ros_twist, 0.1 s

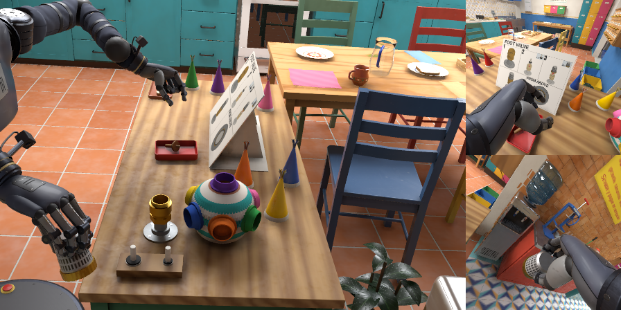R 461 -428 1074, 34 -18 -92, 91 -19 38, 41, tips 16 20 124, 21 76 126, 5 76 125, -12 71 122, -28 73 110. L 509 304 1027, 51 -40 -76, -64 -77 -3, 21, tips 15 -21 124, 15 -72 126, 7 -43 74, -10 -40 66, -21 -39 59. Base. Camera 742 -1024 1615, -3 87 -50, 99 8 7

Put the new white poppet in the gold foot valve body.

right_twist: {linear: {x: 0.000, y: 0.000, z: 0.000}, angular: {x: 0.00, y: 0.00, z: 0.00}}
right_gripper: {position: 0.027}
right_thumb: {thumb_x: 0.000, thumb_y: 0.000, thumb_z: 0.000}
right_index: {index_x: 0.000, index_y: 0.000, index_z: 0.000}
right_middle: {middle_x: 0.000, middle_y: 0.000, middle_z: 0.000}
right_ring: {ring_x: 0.000, ring_y: 0.000, ring_z: 0.000}
right_little: {little_x: 0.000, little_y: 0.000, little_z: 0.000}
left_twist: {linear: {x: -0.006, y: -0.228, z: 0.007}, angular: {x: 0.09, y: 0.09, z: -0.36}}
left_gripper: {position: 0.021}
left_thumb: {thumb_x: 0.000, thumb_y: 0.000, thumb_z: 0.000}
left_index: {index_x: 0.000, index_y: 0.000, index_z: 0.000}
left_middle: {middle_x: 0.000, middle_y: 0.000, middle_z: 0.000}
left_ring: {ring_x: 0.000, ring_y: 0.000, ring_z: 0.000}
left_little: {little_x: 0.000, little_y: 0.000, little_z: 0.000}
cmd_vel: {linear: {x: 0.000, y: 0.000}, angular: {z: 0.00}}
